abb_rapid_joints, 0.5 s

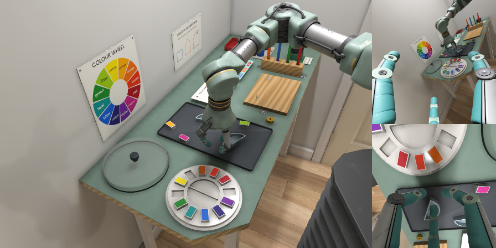R joints 94 67 -104 118 -123 96 -92, 409 -351 869, 0 -1 -100, 40 -92 1, 36, tips 0 -26 147, 23 13 146, -23 12 146. L joints 22 40 -7 125 -92 68 -147, 425 107 1051, 23 -97 -7, -97 -22 -4, 142, tips 0 82 147, 71 -41 147, -71 -41 147. Torso joints 330. Base. Camera 476 229 1460, 4 -75 -66, -100 0 -6
T_ROB_R: MoveAbsJ [93.6,67.0,-103.8,117.7,-123.5,96.4,-91.7], vmax, fine, tool0;
T_ROB_R: g_MoveTo 36.4;
T_ROB_R: Set_thumb [0.0,-26.2,146.5];
T_ROB_R: Set_index [23.0,12.9,146.3];
T_ROB_R: Set_middle [-22.8,12.5,146.1];
T_ROB_L: MoveAbsJ [21.8,39.5,-7.2,125.0,-91.9,68.5,-147.1], vmax, fine, tool0;
T_ROB_L: g_MoveTo 142.1;
T_ROB_L: Set_thumb [0.0,82.0,146.6];
T_ROB_L: Set_index [71.1,-41.0,146.5];
T_ROB_L: Set_middle [-71.1,-41.1,146.5];
Set_torso [329.5];
Set_base [0.0,0.0,0.0];

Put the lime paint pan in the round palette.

T_ROB_R: MoveAbsJ [98.4,89.7,-108.0,121.6,-125.1,98.2,-149.1], vmax, fine, tool0;
T_ROB_R: Set_thumb [0.0,-26.1,146.1];
T_ROB_R: Set_index [23.0,12.6,146.2];
T_ROB_R: Set_middle [-22.9,12.7,146.1];
T_ROB_L: MoveAbsJ [21.9,39.5,-7.3,124.8,-91.9,68.5,-147.2], vmax, fine, tool0;
Set_base [-0.1,0.1,0.0];
